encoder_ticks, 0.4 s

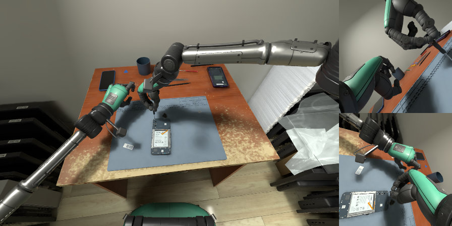R joints 102 21 -105 91 93 -48 9, 482 65 849, -15 -11 -98, 46 87 -17, 0, tips 16 37 124, 21 50 122, 4 48 119, -9 33 67, -19 34 62. L joints 10 39 -23 106 -14 -4 41, 578 161 825, 74 -24 -63, -54 37 -76, 10, tips 17 -29 107, 18 -65 108, 7 -44 74, -10 -41 65, -21 -40 59. Torso joints 217. Base. Head 0 44. Camera 148 0 1258, 60 0 -80, 0 -100 0
3205,2286,848,3086,3101,1501,2155,0,16,37,124,21,50,122,4,48,119,-9,33,67,-19,34,62,2160,2486,1791,3250,1891,2007,2518,10,17,-29,107,18,-65,108,7,-44,74,-10,-41,65,-21,-40,59,217,0,0,2048,2050,2548

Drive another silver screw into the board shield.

3119,2209,953,2896,3307,1299,1497,0,16,44,122,20,47,121,5,46,118,-9,32,68,-19,33,63,2158,2484,1792,3247,1890,2010,2517,10,17,-29,107,18,-65,108,7,-44,74,-10,-41,65,-21,-40,59,218,0,0,2048,2050,2547
